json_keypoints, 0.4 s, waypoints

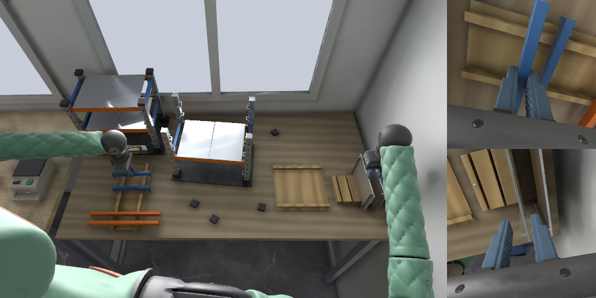R 650 -731 191, 1 -9 -100, 10 -99 9, 24. L 635 194 86, 0 0 -100, -99 -14 0, 11. Base. Camera 51 -285 1107, 58 9 -81, 11 -99 -3
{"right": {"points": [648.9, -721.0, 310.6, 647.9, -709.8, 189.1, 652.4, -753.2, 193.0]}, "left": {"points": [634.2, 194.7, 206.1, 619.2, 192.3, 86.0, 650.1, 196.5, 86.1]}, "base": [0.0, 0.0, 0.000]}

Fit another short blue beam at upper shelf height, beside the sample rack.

{"right": {"points": [649.4, -721.3, 310.0, 648.3, -710.2, 188.5, 652.9, -753.5, 192.4]}, "left": {"points": [694.3, 136.2, 316.4, 686.2, 130.5, 196.4, 702.5, 142.3, 196.4]}}
